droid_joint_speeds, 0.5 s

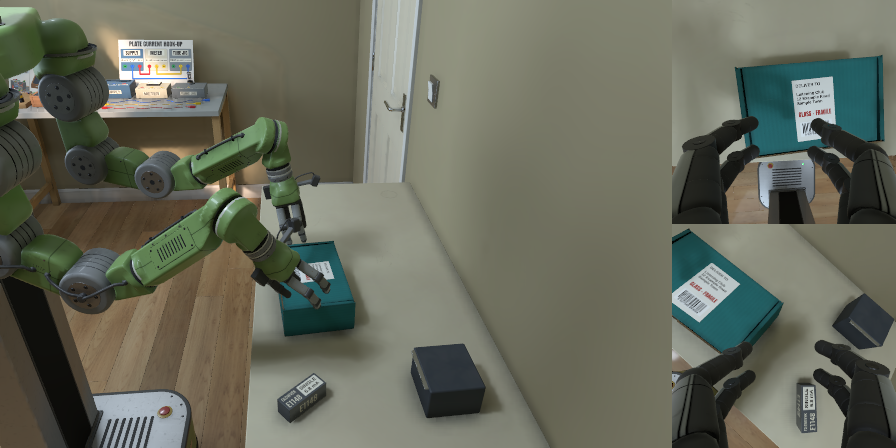R joints 9 -12 63 75 56 -119 82, 592 -204 980, 51 20 -83, 65 -72 22, 69, tips 19 -43 147, 18 42 147, -18 43 147, -18 -43 147. L joints -15 3 66 50 51 -135 153, 584 62 962, 22 -7 -97, -4 -100 6, 58, tips 18 37 147, 18 -37 146, -18 -37 146, -18 37 147. Torso joints 695. Base. Camera 557 -1001 1604, 10 86 -50, 99 -11 2

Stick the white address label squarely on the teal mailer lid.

[0.00, 0.00, 0.00, 0.00, 0.00, 0.00, 0.00, 0.45, 0.000, 0.000, 0.000, 0.000, 0.000, 0.000, 0.000, 0.000, 0.000, 0.000, 0.000, 0.000, 0.47, -0.37, 0.10, 0.49, 0.20, 0.18, -0.71, 0.52, 0.000, 0.000, 0.000, 0.000, 0.000, 0.000, 0.000, 0.000, 0.000, 0.000, 0.000, 0.000, 0.000, 0.000, 0.000, 0.000]
